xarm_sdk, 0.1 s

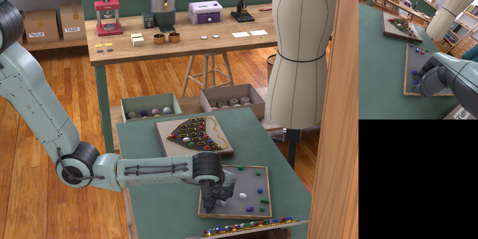R 575 -159 27, -7 10 -99, 79 62 1, 4, tips 19 38 148, 21 71 150, 8 53 88, -13 48 78. Camera 53 -1232 993, 32 81 -49, 92 -39 -3
arm.set_servo_cartesian([575.2, -159.5, 26.7, 179.3, -6.9, 128.3])
arm.set_gripper_position(29)
arm.move_thumb(19.4, 38.5, 148.5)
arm.move_index(21.4, 70.5, 149.9)
arm.move_middle(8.2, 52.6, 87.9)
arm.move_ring(-13.4, 48.3, 78.3)

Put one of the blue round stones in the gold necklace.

arm.set_servo_cartesian([575.8, -158.6, 26.6, 179.2, -7.0, 128.4])
arm.set_gripper_position(3)
arm.move_thumb(19.4, 42.3, 147.7)
arm.move_index(21.2, 68.8, 149.3)
arm.move_middle(8.2, 52.5, 85.7)
arm.move_ring(-13.4, 49.3, 75.3)
